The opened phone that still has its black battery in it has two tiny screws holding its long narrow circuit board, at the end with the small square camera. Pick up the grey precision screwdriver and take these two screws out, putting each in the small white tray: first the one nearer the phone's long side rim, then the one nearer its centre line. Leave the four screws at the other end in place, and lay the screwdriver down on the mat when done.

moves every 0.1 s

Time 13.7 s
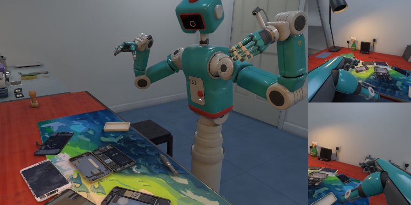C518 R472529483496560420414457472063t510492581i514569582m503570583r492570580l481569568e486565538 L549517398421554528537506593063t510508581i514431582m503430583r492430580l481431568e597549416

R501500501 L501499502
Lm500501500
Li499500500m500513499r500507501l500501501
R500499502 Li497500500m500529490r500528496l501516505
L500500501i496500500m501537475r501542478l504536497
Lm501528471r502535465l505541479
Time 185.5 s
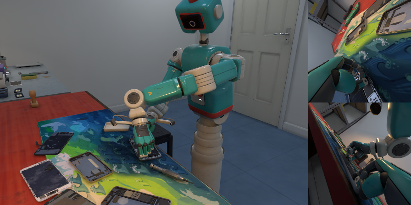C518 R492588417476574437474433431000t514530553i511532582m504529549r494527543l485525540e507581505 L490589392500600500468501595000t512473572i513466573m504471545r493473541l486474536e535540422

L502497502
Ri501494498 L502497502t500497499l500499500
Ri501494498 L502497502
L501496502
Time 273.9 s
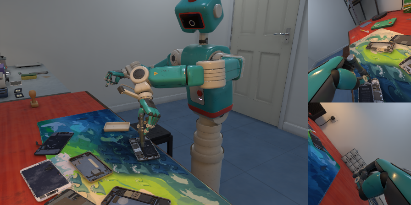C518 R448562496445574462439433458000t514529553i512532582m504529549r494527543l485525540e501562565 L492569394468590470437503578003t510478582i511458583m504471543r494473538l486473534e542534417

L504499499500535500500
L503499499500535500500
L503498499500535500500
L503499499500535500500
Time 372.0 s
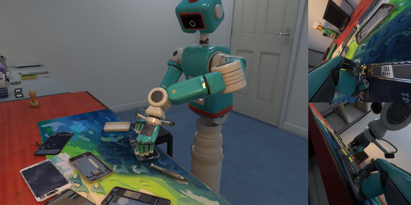C518 R491588415476574437474433430000t514529553i511533582m504529549r494527543l485525540e507580503 L492588393500600500548500588001t512477572i512461573m504471549r493473544l486474540e553536412

Ri499499500 L501500501
Ri499500500 L501502502
R500502502 L501503502
Ri500497499 L501504501
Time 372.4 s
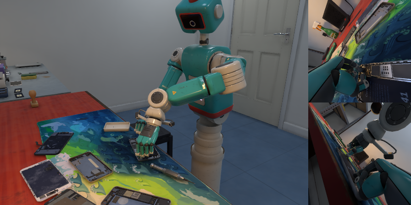C518 R491588415476574437474433430000t514529553i511533583m504529549r494527543l485525540e507580503 L492589393500600500548500588001t512477572i512461573m504471549r493473544l486474540e553536412

R500501501i500496499 L501503501
hold
R500502501
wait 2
R500501501i501495498
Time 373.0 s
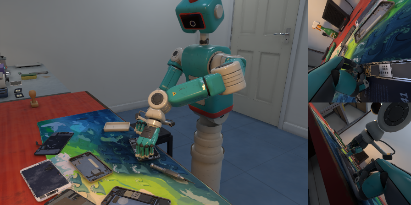C518 R491588415476574437474433430000t514529553i511533583m504529549r494527543l485525540e507580503 L492589393500600500548500588000t512477572i512462573m504471549r493473544l486474540e552536412

Li500499501
hold
hold
Ri500496499
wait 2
Ri501494498 Lt500496501i500504501
Lt500496500
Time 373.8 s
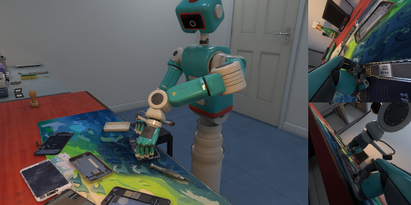C518 R491588415476574437474433430000t514529553i511532582m504529549r494527543l485525540e507580503 L492589393500600500548500588000t512476572i512462573m504471549r493473544l486474540e553536412

L501499502t500496500i501505500
Lt500496500i501505500
Lt500499500i500501500
Lt500497498i500503498m500500499r500500499l500500499
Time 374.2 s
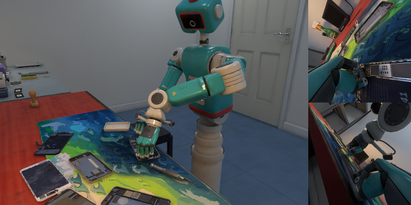C518 R491588415476574437474433431000t514529553i511532582m504529549r494527543l485525540e507580503 L492589393500600500548500588000t511473573i512465574m504471549r493473544l486474540e553536412

Lm500500498r500500498l500500498
Lt501496498i501505498
Lm500500498r500500498
Li501504498m500500498r500500498l501500498
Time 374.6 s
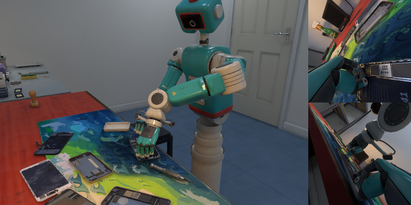C518 R491588415476574437474433431000t514529553i511532582m504529549r494527543l485525540e507580503 L492589393500600500548500588000t512473572i513466573m504471547r493473542l486474538e553536412

L500500501m500500498
hold
hold
L501499501
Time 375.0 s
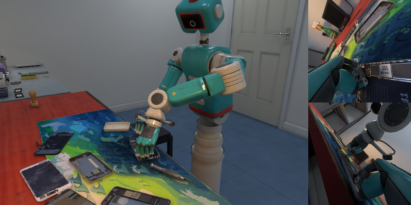C518 R491588415476574437474433431000t514529553i511532582m504529549r494527543l485525540e507580503 L492589393500600500548500588000t512473572i513466573m504471545r493473540l486474536e552536412

L501499501500499500500
L501499502500494500500
L501498502500488500500
L501498502500485500500
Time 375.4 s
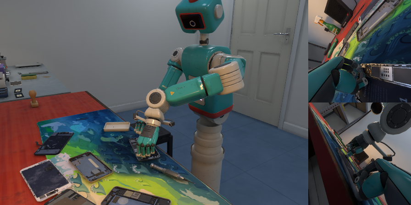C518 R491588415476574437474433431000t514529553i511532582m504529549r494527543l485525540e507580503 L492589393500600500538500593000t512473572i513466573m504471545r493473540l486474536e551536412

L501498502500484500500
L501499502500484500500
L501499502500484500500
L501498502500485500500
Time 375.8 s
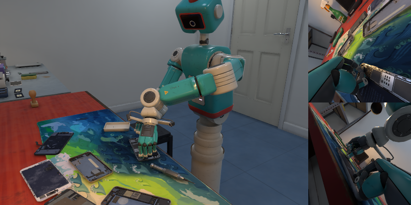C518 R491588415476574437474433431000t514529553i511532582m504529549r494527543l485525540e507580503 L493589393500600501515499599000t512473572i513466573m504471545r493473540l486474536e548537414

L501498502500485500500
L500499502500484500500
L501499501499484500500
L501498501499485500500
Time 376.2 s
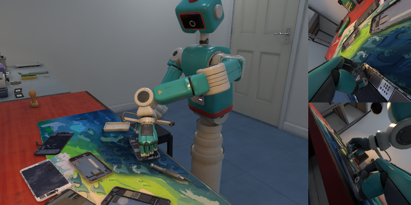C518 R491588415476574437474433431000t514529553i511532582m504529549r494527543l485525540e507580503 L493588393500600500492500600000t512473573i513466573m504471545r493473540l486474536e543538416

L501498502500485500500
L501499502500484500500
L501499502500485500500
L501499502500491500500
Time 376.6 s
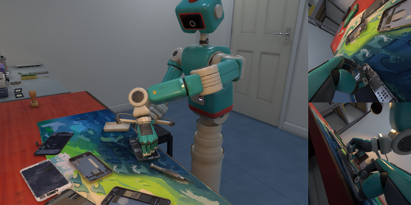C518 R491588415476574437474433431000t514529553i511532582m504529549r494527543l485525540e507580503 L492588393500600501471499596000t512473573i513466573m504471545r493473540l486474536e539539419

hold
hold
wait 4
L501496501
L501493501
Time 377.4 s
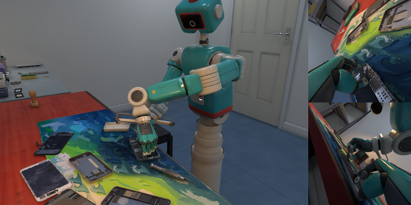C518 R491588415476574437474433431000t514529553i511532582m504529549r494527543l485525540e507580503 L492587393500600501471499596000t512473573i513466573m504471545r493473540l486474536e539539419

Ri501496498 L501490502500505500500e502492499
L502489502500510500500
L502492501499509500500
Ri500497499
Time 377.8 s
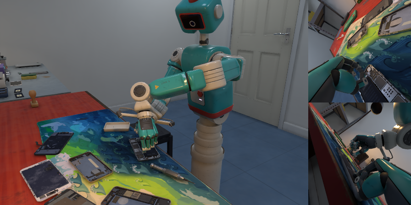C518 R491588415476574437474433431000t514529553i512532582m504529549r494527543l485525540e507580503 L493584393500600500481500598000t512473573i513466573m504471545r493473540l486474536e541536418

hold
Ri500498499 L501499502
hold
Ri500497498
hold
Ri500498499
Ri500498499
R499493507500501500500 L501498502
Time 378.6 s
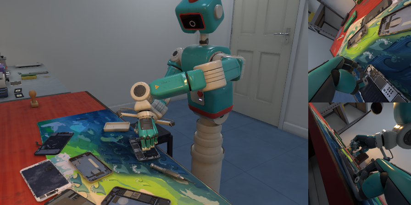C518 R491588415476574437474433430000t514529553i511532582m504529549r494527543l485525540e507580503 L493584393500600500481500598000t512473573i513466573m504471545r493473540l486474536e541536418

R496476516500502500500i500499499 L501497501
R491467527500505500500i500499499 L501495502500501500500
R486472537500508500500 L501494502500504500500
R483478544500510500500 L500493505500509500500
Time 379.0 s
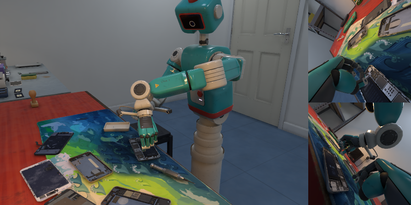C518 R487577425472574439469433432000t514529553i512529581m504529549r494527543l485525540e503581510 L492583393501600500483500599000t512473573i513466573m504471545r493473540l486474536e542535417

R481480546500511500500 L497491509500515501500
R480481546500511500500 L493491517500518501500
R479483546500511501500e489496530 L490494525500519500500
R478486546500511501500e489494532 L488497530500520500500
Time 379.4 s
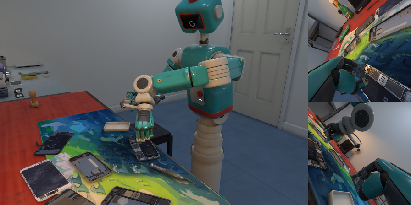C518 R478570444463574444459433438000t514529553i512529581m504529549r494527543l485525540e499581522 L490580399500600500507500600000t512473573i513466573m504471545r493473540l486474536e544533416

R476490546500511500500 L487498533500520500500
R475492546500510500500 L487499534500520500500
R475494546500509500500 L487499534500519500500e490497507
R475494546500509500500 L487499534500519500500
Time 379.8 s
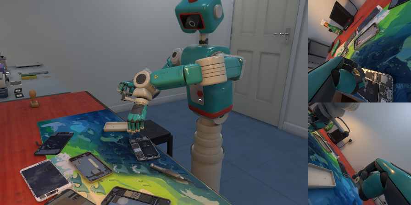C518 R468566463455574450451433444000t514529553i512529581m504529549r494527543l485525540e496578538 L484580413500600500535500593000t512473573i513466573m504471545r493473540l486474536e541532418

R475494546500510500500 L487499534500520500500
R475495546500510501500 L487499534500520500500
R475495546500510501500 L487499533500519501500
R475495546500510500500 L487500533501519501500
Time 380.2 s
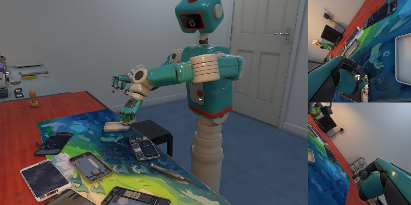C518 R456564483448574457444433452000t514529553i512529581m504529549r494527543l485525540e498571555 L477579427500600500560500580000t512473573i513466573m504471545r493473540l486474536e537532421

R476495546500510500500 L487502533501518500500
R482495535500507500500e506479524 L486507533500514500500e482504517
R492497517e502488511 L484514532e478508523
Re499497501 L487517524t501495497m500500499r500499499
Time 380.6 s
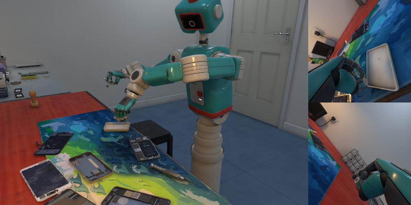C518 R448563497445574462439433458000t514529553i512529581m504529549r494527543l485525540e501563565 L471583441500600500575500566000t512473573i513466573m504471545r493473540l486474536e530533428

R501499500500501501500 L494515512
L500510503
L502506500
L502504499
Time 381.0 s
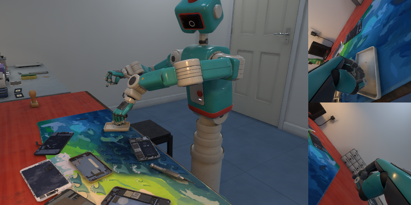C518 R448562497444574462439432458000t514529553i512529581m504529549r494527543l485525540e501563565 L469588444500600500575500567000t512473572i513466573m504471544r493472540l486474536e528537431

hold
hold
Ri500501500 L502500500
hold
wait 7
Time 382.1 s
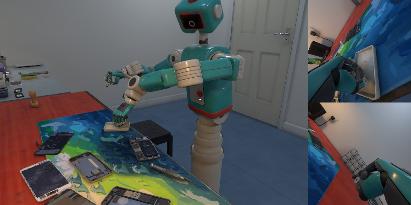C518 R448563497444574462439432458000t514529553i512529581m504529549r494527543l485525540e501563565 L469588444500600500575500567000t512473572i513466573m504471544r493472540l486474536e528537431

R503500500 L502500498
hold
R503499500
R502499500 L502499500
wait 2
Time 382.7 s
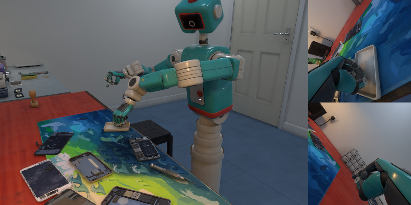C518 R449563497444574462439432458000t514529553i512529581m504529549r494527543l485525540e501563565 L469589444500600500575500567000t512473572i513466573m504471544r493472540l486474536e528537430

hold
L502500500t500497498i500503499
Lt500499499i500501499
Lt500501500i500499500
Lt500504500i500496500
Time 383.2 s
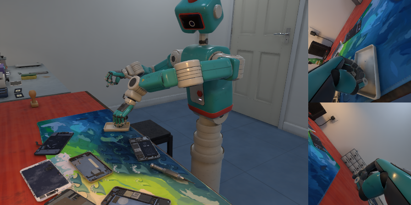C518 R449563497444574462439432458000t514529553i512529581m504529549r494527543l485525540e501563565 L469589444500600500575500567000t511473572i513465573m504471544r493472540l486474536e528537430

Lt500507501i499492500m500500502r500500501l500500501
Lt500507500m500500504r500500502l500501502
hold
Lm500500503
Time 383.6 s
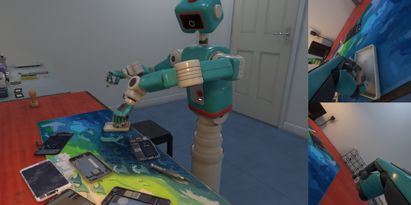C518 R449563497444574462439432458000t514529553i512529581m504529549r494527543l485525540e501563565 L469589444500600500575500567006t511480572i512458573m504471547r493473541l486475538e528537430

Lr500500501l500500501
Lr500500501
Lr500500501
L501496500
L501490500
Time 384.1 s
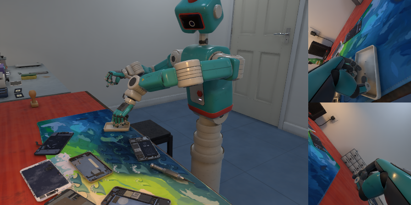C518 R449563497444574462439432458000t514529553i512529581m504529549r494527543l485525540e501563565 L469588444500600500575500567007t511481572i512457573m504471549r493473542l486475539e528537430

L502478500
L502470499l500500501
L502478499
L502491500
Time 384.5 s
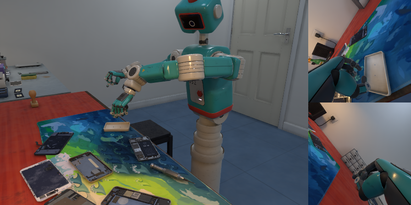C518 R449563497444574462439432458000t514529553i512529581m504529549r494527543l485525540e501563565 L469579444500600500575500567007t511481572i512457573m504471549r493473543l486475540e529532429

L501498500r500501501
hold
hold
L502499500500501500500
hold
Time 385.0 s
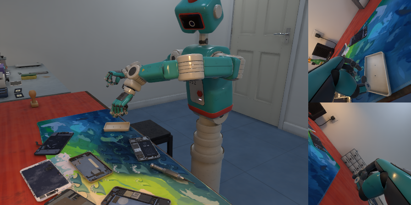C518 R449563497444574462439432458000t514529553i512529581m504529549r494527543l485525540e501563565 L469579444500600500575500566007t511481572i512457573m504471549r493473544l486475540e529532429

hold
hold
L509500494501493503500t499506500i499493500
L516500489503486507500t499505500i499494500
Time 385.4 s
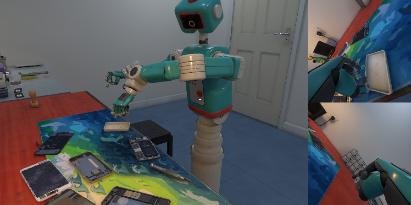C518 R449563497444574462439432458000t514529553i512529581m504529549r494527543l485525540e501563565 L471579442497600501571501571011t511484572i511454573m504471549r493473544l486475540e530532428

L520499486504483508500t498513501i498487500e513497486
L520499486504483508500t499505500i499496499
L520499487503483508500t499511501i499487502
L519500487503484508500t500504500i500497499
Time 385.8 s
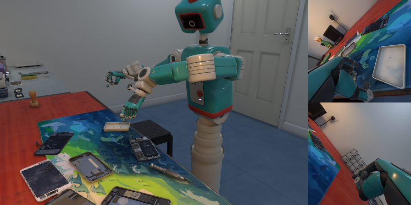C518 R449563497444574462439432458000t514529553i512529581m504529549r494527543l485525540e501563565 L478579437484599504551505586026t510494573i510443574m504471549r493473544l486475540e536531422

L519500486503484508500t500510503i500488504
L519500486504483508500t500511506i500491506
L520499487504483508500t500511506
L520499487503484508500i500495503
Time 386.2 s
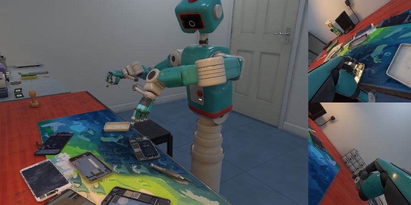C518 R449563496444574462439432458000t514529553i512529581m504529549r494527543l485525540e501563565 L486579431472596504528504596044t510506579i510432580m504471549r493473544l486475540e542533418

L519499487503484508500t500503501
L519500487504483507500
L519501486504483507500e513502493
L519502485503483507500e512502494
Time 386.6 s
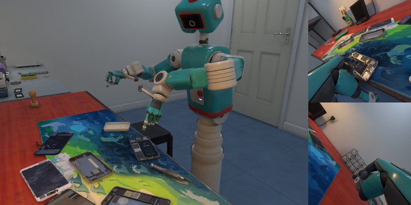C518 R449563496444574462439432458000t514529553i512529581m504529549r494527543l485525540e501563565 L493579425461592500504501600046t510507580i510431580m504471549r493473544l486475540e548535414

L520507480501483505500e514505493
L520512475501482503500e512508495
L520516471500482501500
L519516472500483500500
